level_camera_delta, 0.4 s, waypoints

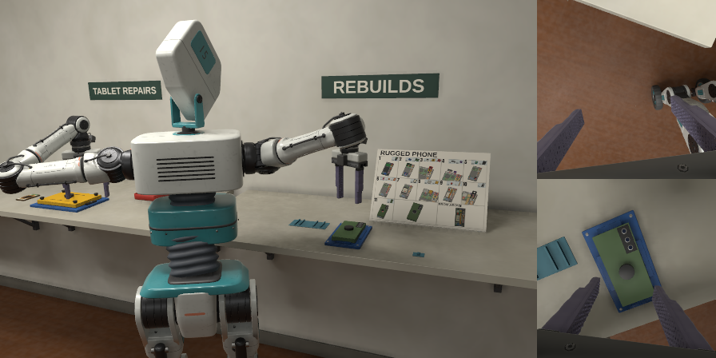R 269 464 1565, 0 100 0, 59 0 -81, 78. L -682 437 1627, 0 100 0, 100 0 6, 128. Base. Camera 616, -1 24 97, 100 4 0

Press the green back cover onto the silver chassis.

done
